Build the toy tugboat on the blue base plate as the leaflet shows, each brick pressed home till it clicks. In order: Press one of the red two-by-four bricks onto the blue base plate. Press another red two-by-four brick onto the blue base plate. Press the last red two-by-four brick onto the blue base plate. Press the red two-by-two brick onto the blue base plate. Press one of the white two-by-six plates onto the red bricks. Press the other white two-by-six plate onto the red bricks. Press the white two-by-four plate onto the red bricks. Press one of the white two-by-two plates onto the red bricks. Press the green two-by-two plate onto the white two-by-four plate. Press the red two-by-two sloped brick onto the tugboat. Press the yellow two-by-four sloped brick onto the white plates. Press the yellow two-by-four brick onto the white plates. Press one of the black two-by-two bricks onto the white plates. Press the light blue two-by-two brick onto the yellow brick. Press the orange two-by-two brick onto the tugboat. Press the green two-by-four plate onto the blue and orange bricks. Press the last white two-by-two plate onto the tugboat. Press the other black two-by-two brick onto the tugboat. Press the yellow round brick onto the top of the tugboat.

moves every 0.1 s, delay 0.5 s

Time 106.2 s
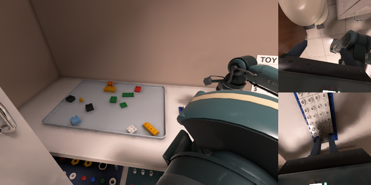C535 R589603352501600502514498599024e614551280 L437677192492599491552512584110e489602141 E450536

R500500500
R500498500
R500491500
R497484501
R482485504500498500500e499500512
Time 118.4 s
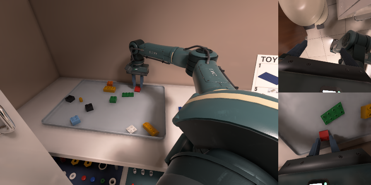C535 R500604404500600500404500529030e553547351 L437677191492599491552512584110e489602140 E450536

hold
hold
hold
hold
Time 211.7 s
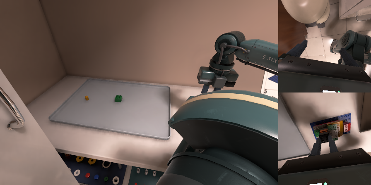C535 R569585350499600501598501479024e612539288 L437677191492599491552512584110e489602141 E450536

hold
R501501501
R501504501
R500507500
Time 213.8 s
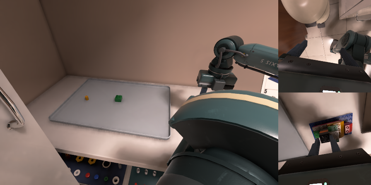C535 R569588350499600501598501479031e612539287 L437677191492599491552512584110e489602141 E450536

R463491509e492500535
R452496512
R449498512500500500482
R448499512
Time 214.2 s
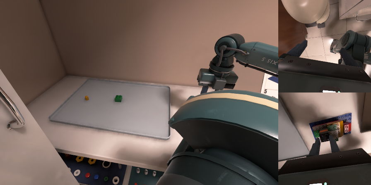C535 R569586350499600501598501479030e612539287 L437677191492599491552512584110e489602141 E450536

R448500512500499500500
R449501513
R449501513
R448500513
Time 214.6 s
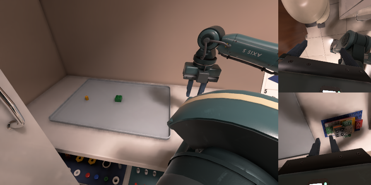C535 R553582354499600501598501479030e609538300 L437677191492599491552512584110e489602141 E450536

R448500512
R449500512
R449501512
R449501513500499500500e451510529
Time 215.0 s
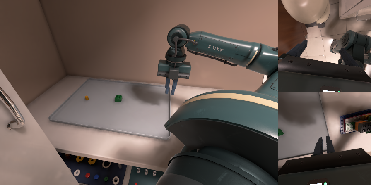C535 R533582358500600501598500480012e598539321 L437677191492599491552512584110e489602141 E450536

R448500513
R448499513
R448501512
R449501512
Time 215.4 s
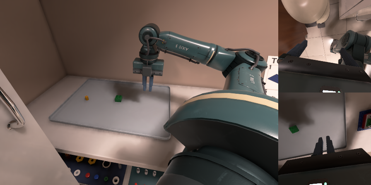C535 R508582364500600500598500479012e580546339 L437677191492599491552512584110e489602141 E450536

R449501512501499500500e450495507
R449502512e452491503
R449504513e448493500
R449509513
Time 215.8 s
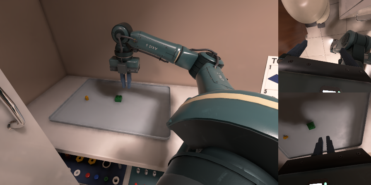C535 R486582369500600500598500480012e558550350 L437677191492599491552512584110e489602141 E450536

R450513513
R453519512
R458526511
R467531509501499501500
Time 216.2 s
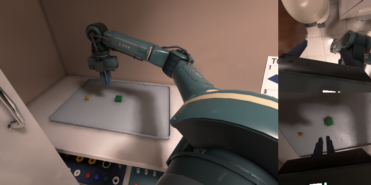C535 R463583374501600500598499481012e535549353 L437677191492599491552512584110e489603141 E450536

R478531507
R490520504
R497508502500500500500
hold
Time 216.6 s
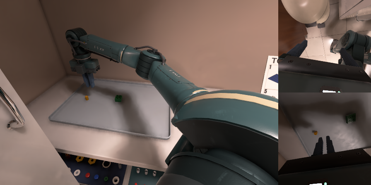C535 R444587378501600500598499481012e512548349 L437676191492599491552512584110e489602141 E450536

hold
R500505500
R500511500
R500513500
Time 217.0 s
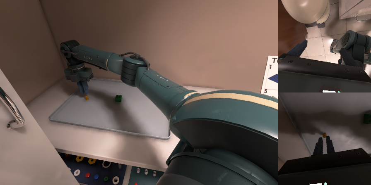C535 R434599381500600501598500482012e499551344 L437676191492599491552512584110e489602141 E450536

R501511500
R500507500
R500504500
hold
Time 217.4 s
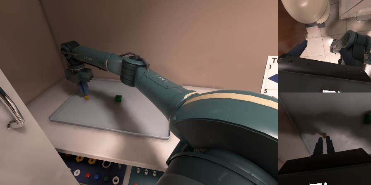C535 R434600381500600500598500482012e499551344 L437676191492599491552512584110e489602141 E450536

hold
hold
R500500500500500500487
hold
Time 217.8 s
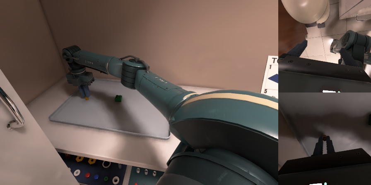C535 R434604381500600500598500482012e499553343 L437676191492599491552512584110e489602141 E450536

hold
hold
hold
hold
R500493500
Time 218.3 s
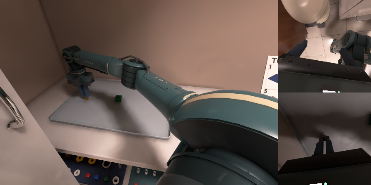C535 R434604381500600501598500482009e499553344 L437676191492599491552512584110e489602141 E450536

R501483500
R505468498
R513459497
R524457494
R534462491
R543471490
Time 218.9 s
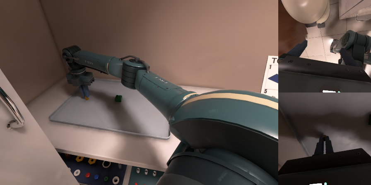C535 R434603381501600501598500482008e499553344 L437676191492599491552512584110e489602141 E450536

R548479488e553492512
R551488487499501500500e555494509
R553494486e554499505
R554499486
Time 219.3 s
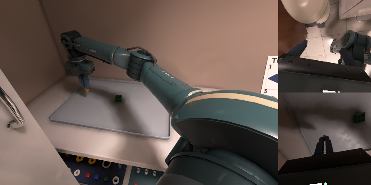C535 R440588380500600501598500482008e506547347 L437676191492599491552512584110e489602141 E450536

R554500486
R553501487
R553501487
R554501486
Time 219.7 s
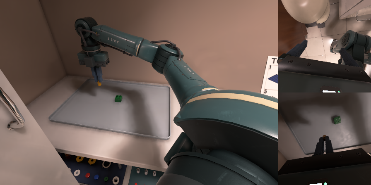C535 R459578375500600501598501481008e528544353 L437677191492599491552512584110e489602141 E450536

R554500486499501499500
R553500487
R553501487
R553500487
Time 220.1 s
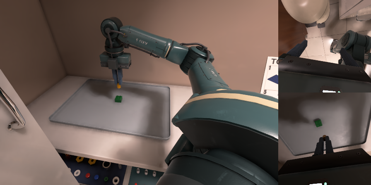C535 R482578369499600501598501481008e552546351 L437677191492599491552512584110e489603141 E450536

R553500487
R553500487e541499460
R553500487
R553500486499501500500e534491451
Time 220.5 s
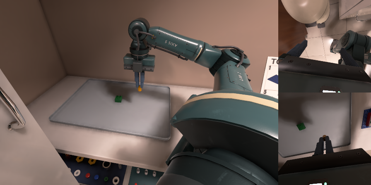C535 R506578364500600501598500480008e574546343 L437677191492599491552512584110e489603141 E450536

R553500486e531479445
R553500487e525479444
R552501488e520491447
R552504487
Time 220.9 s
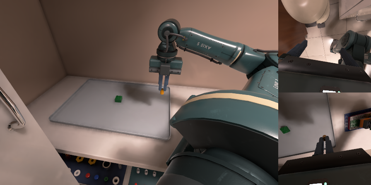C535 R529578358500600501598500480008e594544327 L437677191492599491552512584110e489603141 E450536

R551506487
R545509489
R536512491
R521508495e502506484
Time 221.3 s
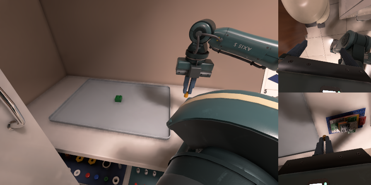C535 R552578353500600500598500479008e607537304 L437677191492599491552512584110e489602141 E450536

hold
hold
hold
R501502501
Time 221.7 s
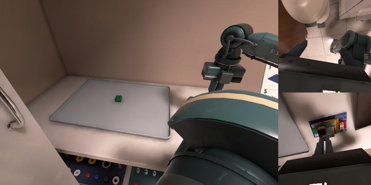C535 R573580347500600500598500479008e612537284 L437677191492599491552512584110e489602141 E450536

R502504501501501501500
R501505500
R500504500
R499502501
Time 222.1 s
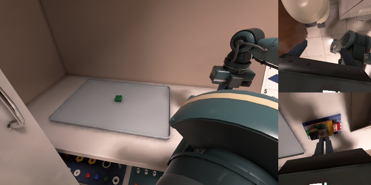C535 R579582346500600500598500479008e613539280 L437677191492599491552512584110e489602141 E450536

hold
hold
R501501500
hold
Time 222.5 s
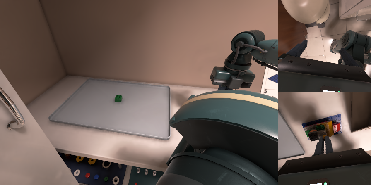C535 R579584346499600501598501478008e613539279 L437677191492599491552512584110e489602141 E450536

R500502500
R500504500
R500507500
R501510500
R501511500
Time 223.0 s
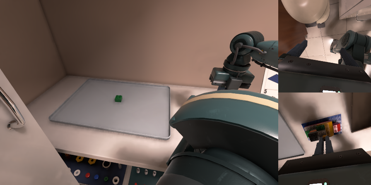C535 R579584346500600501598501478008e613539279 L437677191492599491552512584110e489602141 E450536

R501512500
hold
hold
R501506500
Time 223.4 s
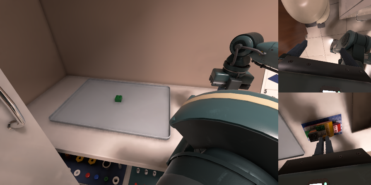C535 R579585346500600501598501478008e613540279 L437677191492599491552512584110e489602141 E450536

R500501500499500500510
R500500500499500500505
hold
hold
R500498500
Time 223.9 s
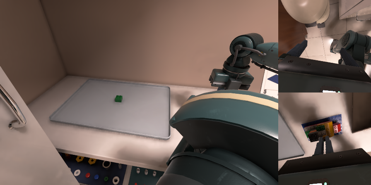C535 R579585347500600502598501478008e613540279 L437677192492599491552512584110e490603141 E450536

R500490500
R500480500500500500537e500498502
R500470500e499496506
R500463500
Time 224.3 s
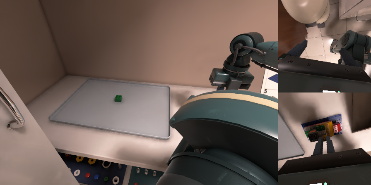C535 R579585346499600501598501478013e613539279 L437677191492599491552512584110e489602141 E450536

R500458500
R500457500e496480507
R500462500e495475503
R499470500e495478502
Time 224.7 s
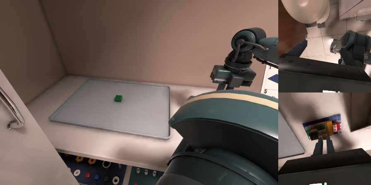C535 R579581346499600501598501478013e613538280 L437677191492599491552512584110e489602141 E450536

R500483500e497489502
R500495500
hold
hold
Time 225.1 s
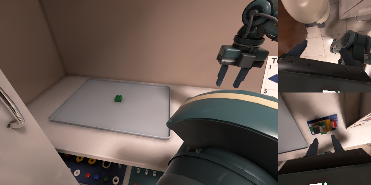C535 R579563346499600501598501478049e612533282 L437677191492599491552512584110e489602141 E450536

hold
hold
hold
hold
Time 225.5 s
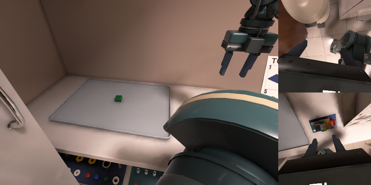C535 R579555346499600501598501479050e611527283 L437677191492599491552512584110e489602141 E450536

hold
hold
hold
hold
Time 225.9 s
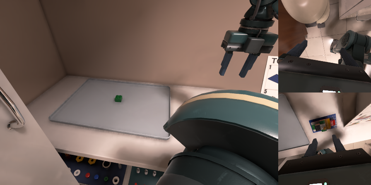C535 R579555346499600501598501479050e611527283 L437677191492599491552512584110e489602141 E450536

hold
hold
hold
hold
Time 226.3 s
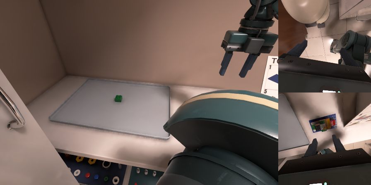C535 R579555346499600501598501478050e611527283 L437677191492599491552512584110e489602141 E450536

done
